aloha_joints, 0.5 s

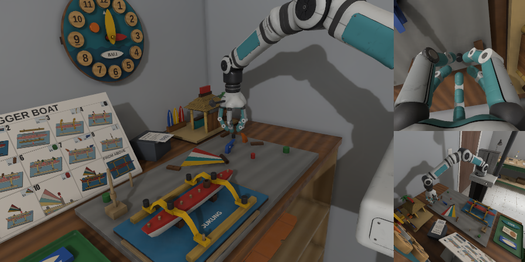R joints 22 55 63 0 62 50, 700 -255 65, 0 0 -100, 31 -95 0, 30, tips 0 -23 146, 22 -7 147, 13 19 147, -14 19 146, -22 -7 147. Torso joints 661. Base. Camera 119 589 432, 64 -69 -35, -75 -66 -6
[0.380, 0.969, 1.097, 0.003, 1.075, 0.878, 0.19, 0.000, -0.023, 0.146, 0.022, -0.007, 0.147, 0.013, 0.019, 0.147, -0.014, 0.019, 0.146, -0.022, -0.007, 0.147, 0.661, 0.000, 0.000, 0.000]

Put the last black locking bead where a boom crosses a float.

[0.380, 1.011, 1.099, 0.003, 1.030, 0.878, 0.19, 0.000, -0.024, 0.146, 0.022, -0.007, 0.147, 0.013, 0.019, 0.147, -0.014, 0.019, 0.146, -0.022, -0.007, 0.147, 0.661, 0.000, 0.000, 0.000]
